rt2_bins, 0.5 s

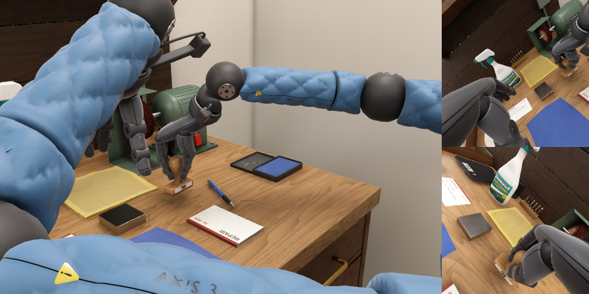R 723 -32 66, 0 0 -100, 94 34 0, 6, tips 17 34 123, 24 56 125, 6 57 125, -13 50 121. L 596 179 201, 0 0 -100, -100 0 0, 96, tips 17 13 122, 29 -106 123, 6 -107 125, -18 -107 121. Camera 108 479 424, 65 -68 -36, -73 -69 -2

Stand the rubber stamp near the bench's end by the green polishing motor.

0 74 56 128 128 128 128 255 128 128 128 128 128 128 128 128 128 128 128 128 128 128 128 128 128 128 0 128 128 128 128 128 128 128 128 128 128 128 128
